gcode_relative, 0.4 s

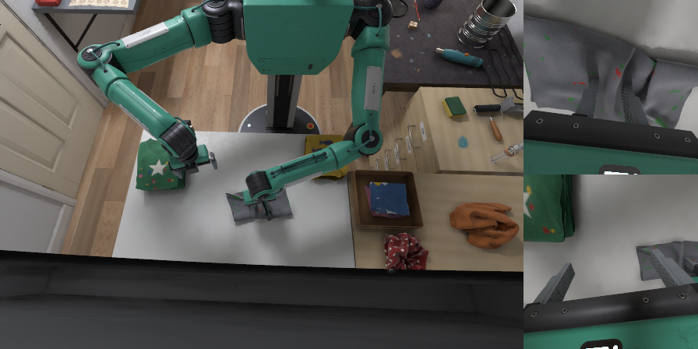R 537 -320 181, -1 -1 -100, -29 96 -1, 110. L 601 -109 14, -1 0 -100, 22 -97 0, 34. Base. Camera 865 -86 970, -37 -2 -93, -2 100 -1

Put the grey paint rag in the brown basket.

T2 G91 G1 X-0.1 Y-0.3 Z0.0 A0.2 B-0.1 C-0.1 S26.4
